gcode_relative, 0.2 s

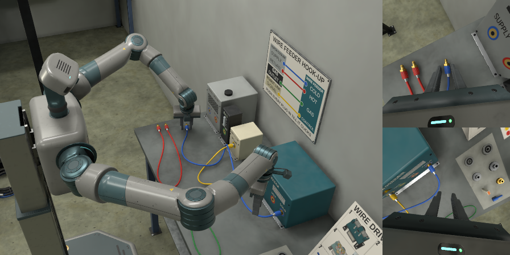R 660 -413 139, 0 0 -100, -67 -75 0, 32. L 639 267 17, 10 33 -94, 95 -31 0, 30. Base. Camera 51 -1278 1364, 29 72 -63, 93 -37 0

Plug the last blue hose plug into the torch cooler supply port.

T2 G91 G1 X-0.1 Y-0.9 Z-0.7 A0.2 B0.0 C0.1 S0.3
